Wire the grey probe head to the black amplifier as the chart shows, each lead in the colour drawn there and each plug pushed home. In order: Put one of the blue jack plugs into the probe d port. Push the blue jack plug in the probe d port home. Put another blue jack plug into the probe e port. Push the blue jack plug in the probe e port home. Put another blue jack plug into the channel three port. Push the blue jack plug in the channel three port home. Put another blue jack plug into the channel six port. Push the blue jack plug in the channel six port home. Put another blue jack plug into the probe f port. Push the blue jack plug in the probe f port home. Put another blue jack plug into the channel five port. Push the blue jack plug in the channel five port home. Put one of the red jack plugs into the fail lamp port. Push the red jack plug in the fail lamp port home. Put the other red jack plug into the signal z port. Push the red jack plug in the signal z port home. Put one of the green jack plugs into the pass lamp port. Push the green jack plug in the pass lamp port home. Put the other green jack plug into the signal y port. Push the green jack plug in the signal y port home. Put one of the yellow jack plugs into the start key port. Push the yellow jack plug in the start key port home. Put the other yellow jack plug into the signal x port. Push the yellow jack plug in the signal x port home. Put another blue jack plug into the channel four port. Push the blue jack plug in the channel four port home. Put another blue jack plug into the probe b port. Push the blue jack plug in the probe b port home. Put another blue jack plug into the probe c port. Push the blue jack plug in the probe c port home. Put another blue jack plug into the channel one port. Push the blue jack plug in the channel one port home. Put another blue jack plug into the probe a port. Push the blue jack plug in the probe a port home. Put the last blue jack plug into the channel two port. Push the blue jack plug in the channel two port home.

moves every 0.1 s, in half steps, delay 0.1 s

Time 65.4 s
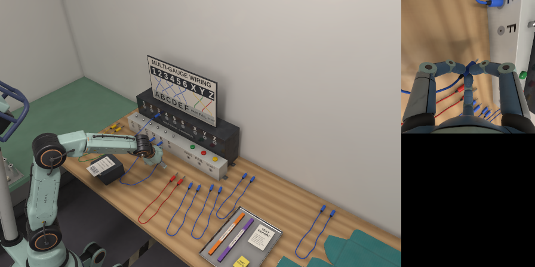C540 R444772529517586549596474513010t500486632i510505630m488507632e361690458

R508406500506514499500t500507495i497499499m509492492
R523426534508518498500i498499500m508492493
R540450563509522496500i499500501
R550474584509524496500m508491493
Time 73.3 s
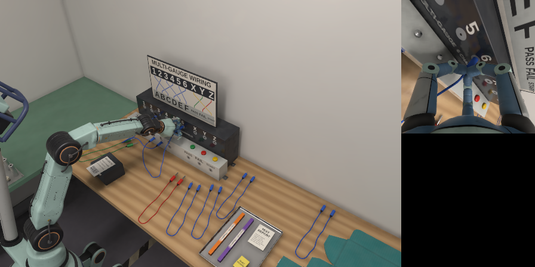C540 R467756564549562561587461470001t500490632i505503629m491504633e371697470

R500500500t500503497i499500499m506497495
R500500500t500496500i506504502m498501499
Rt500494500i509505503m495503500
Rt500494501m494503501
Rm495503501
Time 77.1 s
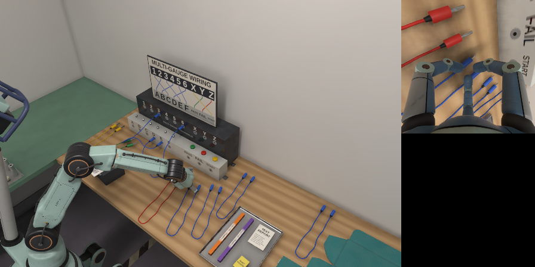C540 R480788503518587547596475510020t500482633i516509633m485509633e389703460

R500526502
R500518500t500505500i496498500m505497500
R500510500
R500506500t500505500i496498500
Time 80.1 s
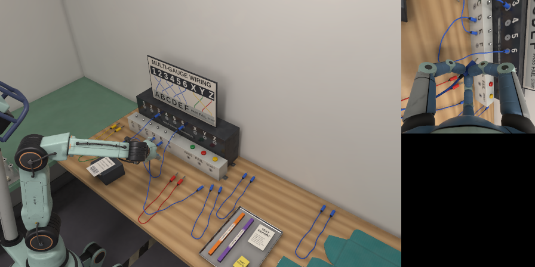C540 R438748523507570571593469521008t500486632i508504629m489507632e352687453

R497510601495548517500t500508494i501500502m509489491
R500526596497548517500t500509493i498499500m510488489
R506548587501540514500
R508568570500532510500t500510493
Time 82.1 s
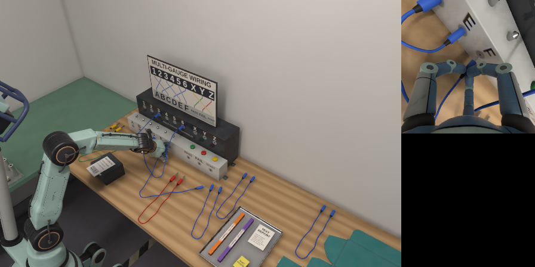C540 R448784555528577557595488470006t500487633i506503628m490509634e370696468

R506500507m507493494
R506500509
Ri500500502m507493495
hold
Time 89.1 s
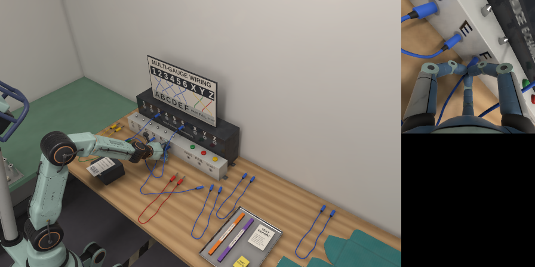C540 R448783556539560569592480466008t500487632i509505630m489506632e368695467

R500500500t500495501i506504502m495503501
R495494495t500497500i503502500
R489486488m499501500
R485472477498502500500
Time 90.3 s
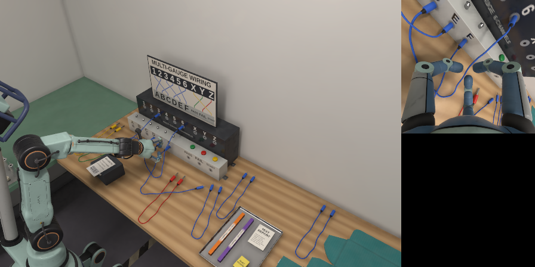C540 R444765537546566559587478457021t500481632i516509632m484510633e351687452

R560496434483524506500
R569500430483526508500
R572500426483528508500
R574500425484530510500
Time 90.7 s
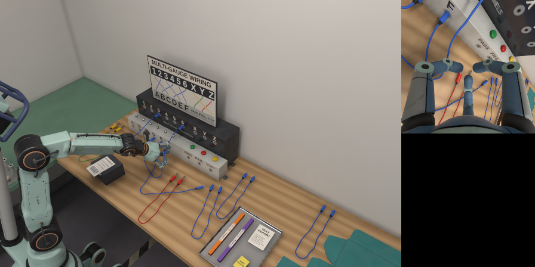C540 R457764522552574542580476445021t500481632i516509632m484510633e354688455

R573502428484528512500
R573504430484528512500
R572510434486526511500
R565536450488522511500
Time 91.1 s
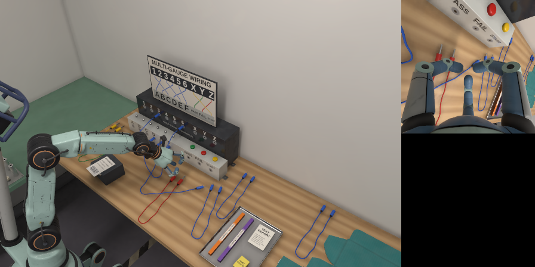C540 R473765506552582523569475432021t500481632i516509632m484510633e364691458

R557560470492518510500
R541562489495512507500
R522552499496508503500
R509528502
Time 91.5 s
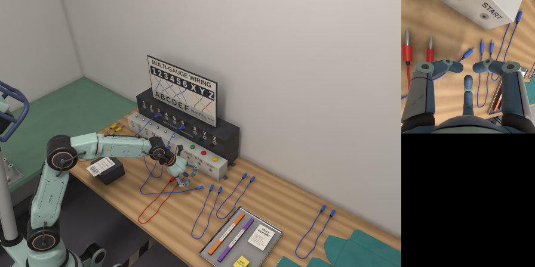C540 R483776500548587512563476426021t500481632i516509632m484510633e375696462

hold
R500500500
hold
R502504502
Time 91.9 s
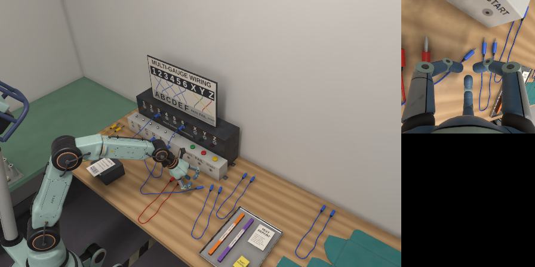C540 R484779500549587511562475425021t500481632i516509632m484510633e376697463

R517518503500496500500
R531534504500494500500
R538544504500494500500
R532542506500494500500
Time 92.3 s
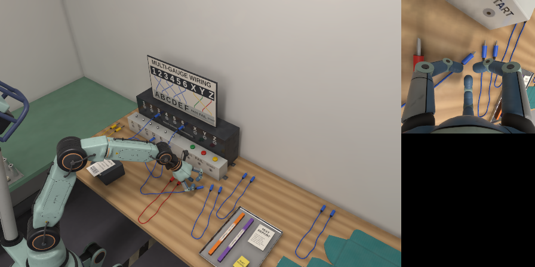C540 R490785501548587513564475428021t500481632i516509632m484510633e382700464

R517538503
R508534500
R502526500
R500518500t500505500i496498500m504497500
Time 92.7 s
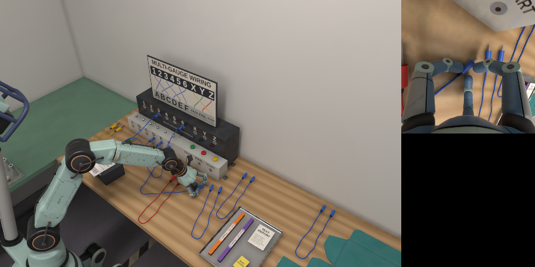C540 R492792501548587513565475428021t500481632i516509632m484510633e386703465

R500510500
R500506500500498500500t500505500i496498500m504497500
Rt500499500i500499500
R498508500t500502498i496497497m504498497
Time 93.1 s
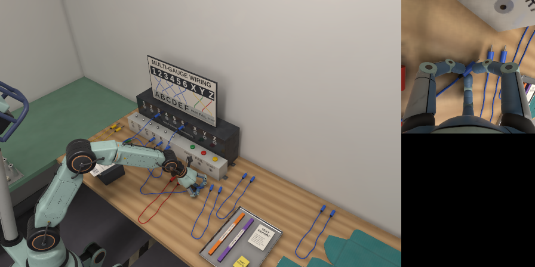C540 R492793501548586514566475429015t500485633i514509633m487507633e386703465

R498510500i495496497m504497496
hold
Rm503498498
Ri497498500
Rm503497498
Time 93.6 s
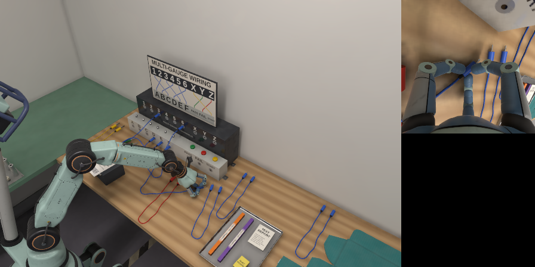C540 R492793501548586514566475429012t500486632i512507630m488508632e386703465

Ri498499501
R500506500
R500494500
R498478500i499500501m503496497
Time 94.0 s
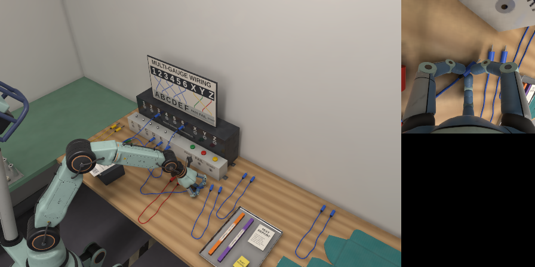C540 R492793501548587514566475429012t500486632i512507630m488507632e386703465

R495468503t500503498i499500500
R489464506502498498500t500504498i498499499m505495496
R473462516503492495500t500505497i497499499m506495495
R456456524503486493500i496498499m506494495
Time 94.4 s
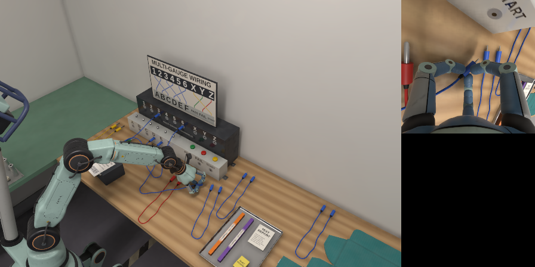C540 R490786502549586515567475430011t500486632i511506631m488507632e381700464

R441446533502482489500t500506497m507493495
R430438539504480489500t500507496i497498499m508493494
R425434542506480489500
R425434542508478488500t500508495i497499499m509492492
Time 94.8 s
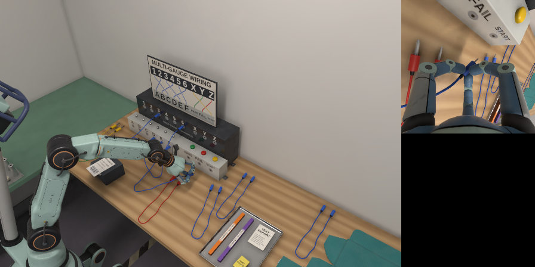C540 R477774510553581524573471439009t500486632i509505630m488507633e367692460

R425432544508478488500t500507495i498499499m508492492
R427434542506478489500t500508495i497499499m509491491
R427434542508478490500t500509494i496498498m510490490
R425432544508478490500t500510493m512489489
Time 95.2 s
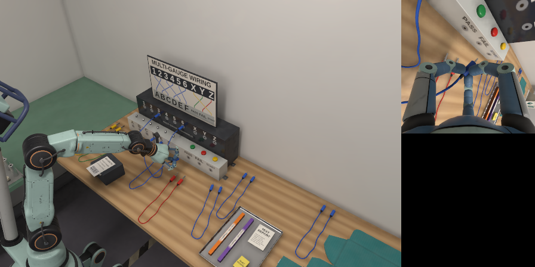C540 R461759520555575537580466450009t500486632i508505630m488507633e352687453

R427434544508478490500
R427434542510478490500
R425432542511476492500i497499500m511488488
R430436545509478492500
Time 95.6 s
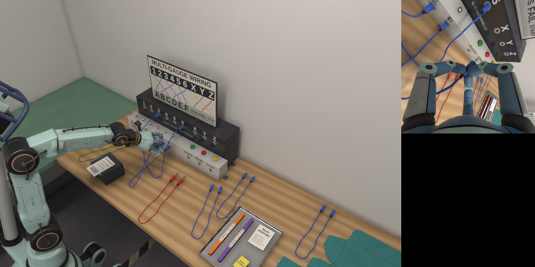C540 R444744529554567551584463460008t500486633i507505629m489507633e341685445

R449452551507482494500
R472468561504484499500t500510492i499499501m511488488
R511498573497490505500
R542524585490496510500
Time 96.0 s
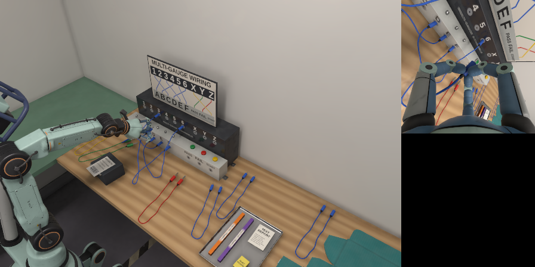C540 R435735542549564560587461470008t500486633i507504629m488507633e344685446

R555536589488500511500
R557538588488500511500i500500502m511487487
R552546581489500508500
R545558570491500508500
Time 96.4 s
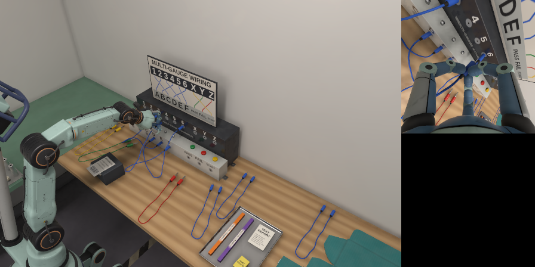C540 R447743560543573553590466474008t500486633i507505630m488507633e363692465

R533560548495500505500
R519552525i501501502
R508530509500500500500t500509492i502501502m509488489
Rt500507494i503501503m508490492
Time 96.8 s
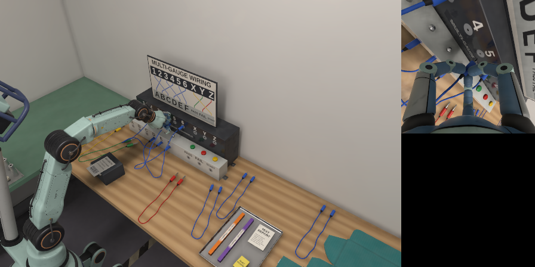C540 R453755569540577550592468475008t500486633i507505630m488507633e370698473

Rm508490491
Rt500508494m509490491
hold
hold
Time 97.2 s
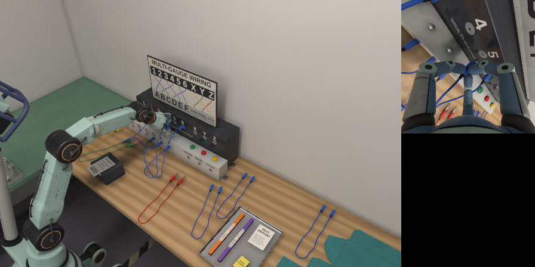C540 R453756569540577550591468475010t500486632i510505632m488507633e370698473

hold
hold
hold
R506498507i499500500
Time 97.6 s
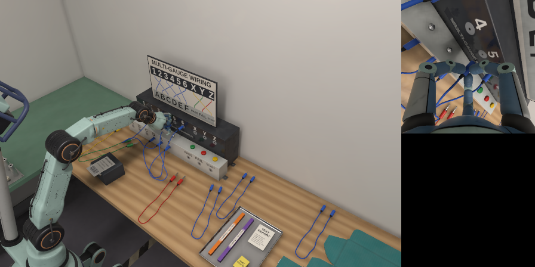C540 R453756569540577550591468475010t500486632i510506632m488507633e370698473

R513496512
R513498512
R510498510
R506500509
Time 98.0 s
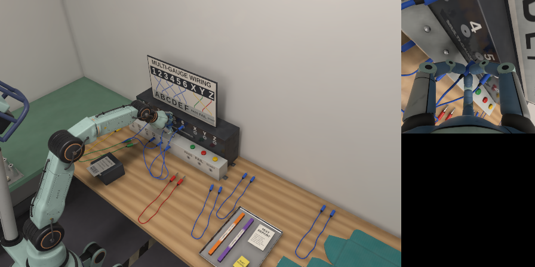C540 R455755572540577550592468475010t500486632i510506632m488507633e372700475

R506502507
R503500505
R503498504
R500500502507500494500
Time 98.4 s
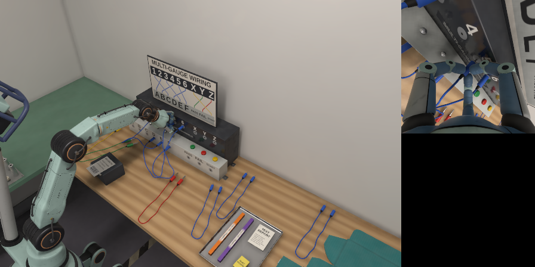C540 R456755573540577550592468475010t500486632i510506632m488507633e373701476

R502502502512500489500t500509493m510489490
R503500504517500484500
R503502504521502483500i499500500
R503502504519502486500i498499499
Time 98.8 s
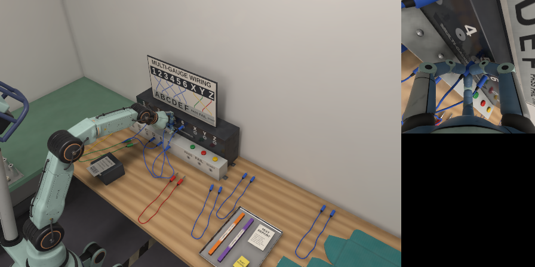C540 R456755573546568557589463472010t500486632i509506632m488506632e369698473

R503500504514500489500t500510494i491495491m511490490
R500500502509500492500t500510493i491494491m512490489
Ri495497496m512489489
Ri499499500m512488488
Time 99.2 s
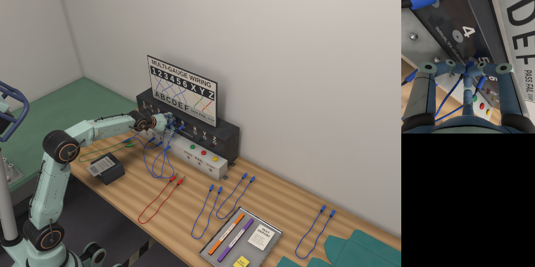C540 R457756574551559563586460468006t500486632i505503627m488506632e368697471

hold
Rt499511492i500500502
R500500500
Rt500508494m510492491
Rt500503498i500500501m503497497
Rt500499500i501500500m499500500
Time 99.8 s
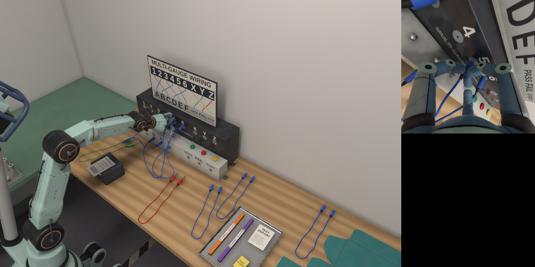C540 R457755574551559563586460467007t500486632i505503628m488507633e368697471

R498500500t500497500i503502500m497501500
Rt500496500m497501500
hold
Rt500499500
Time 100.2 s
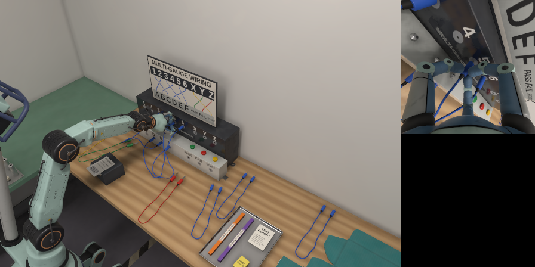C540 R456755574551559563586460467014t500482632i508505628m485508633e368697471

hold
R500502498t500501500
R496502493498500502500
R492502489496498503500
R489504488496498503500i504502502
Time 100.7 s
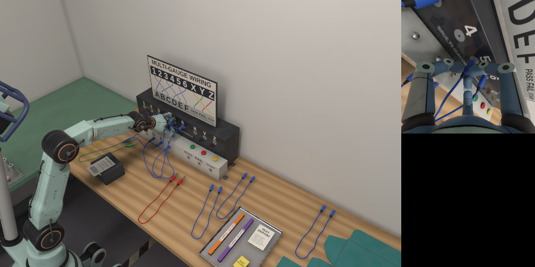C540 R455756573550560562586460468014t500483632i508505628m485508633e367696470

R491508488496500503500i505503503m500501500
R494506493i505503504
Ri504502503
R500500500
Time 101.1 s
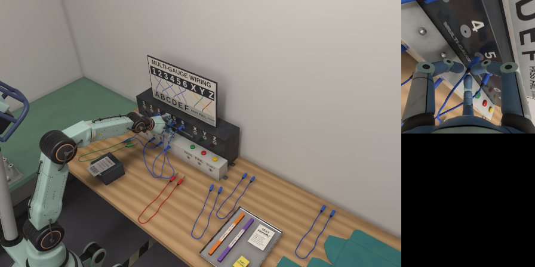C540 R454757571550561561587461469018t500483632i514508632m485509633e367695470

Rt500505500i497498501m505497500
hold
Rt500505500
Rt500504500i501500500m505497499
Rt500504501m505497500
